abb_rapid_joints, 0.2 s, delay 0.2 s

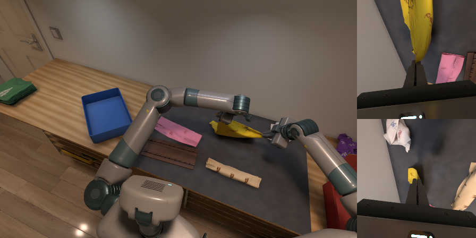R joints 124 50 -107 99 -74 63 -44, 691 -242 1074, 44 33 -83, -89 4 -46, 2. L joints 115 3 -95 78 82 -104 -13, 702 9 1075, 44 36 -82, -87 -4 -49, 3. Torso joints 571. Base. Camera -41 -122 1820, 60 30 -74, 49 -87 3
T_ROB_R: MoveAbsJ [124.3,50.1,-107.5,99.5,-74.2,63.0,-44.1], vmax, fine, tool0;
T_ROB_R: g_MoveTo 1.8;
T_ROB_L: MoveAbsJ [115.2,3.4,-95.4,77.9,82.5,-104.2,-13.0], vmax, fine, tool0;
T_ROB_L: g_MoveTo 2.6;
Set_torso [570.8];
Set_base [0.0,0.0,0.0];

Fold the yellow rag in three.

T_ROB_R: MoveAbsJ [124.7,52.2,-107.9,102.6,-72.9,64.5,-42.8], vmax, fine, tool0;
T_ROB_R: g_MoveTo 0.0;
T_ROB_L: MoveAbsJ [118.0,3.0,-99.7,80.5,89.7,-101.5,-10.6], vmax, fine, tool0;
T_ROB_L: g_MoveTo 0.0;
Set_base [0.0,0.1,0.0];
